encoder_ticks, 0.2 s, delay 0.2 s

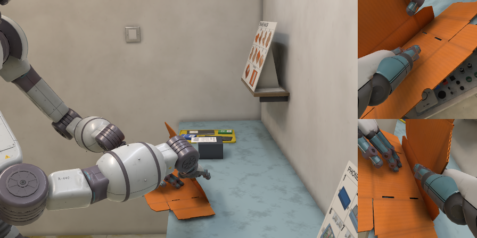R joints 51 42 -37 91 74 -58 -39, 718 -205 793, 6 8 -99, 49 86 10, 37, tips 74 127 92, 37 179 113, 6 189 126. L joints 48 30 -63 114 4 -77 60, 577 -15 745, 5 -1 -100, -99 14 -5, 35, tips 73 -128 92, 38 -177 119, 3 -190 125. Torso joints 495. Base. Camera 505 -1456 1388, 14 96 -24, 99 -15 -3
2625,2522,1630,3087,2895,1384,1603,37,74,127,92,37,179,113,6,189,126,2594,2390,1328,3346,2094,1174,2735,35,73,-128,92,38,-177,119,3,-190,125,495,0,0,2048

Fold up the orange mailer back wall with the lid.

2596,2533,1614,3127,2864,1398,1620,35,70,129,92,43,179,115,6,189,126,2613,2385,1330,3322,2176,1166,2694,19,73,-127,92,38,-177,119,17,-170,143,495,0,0,2048
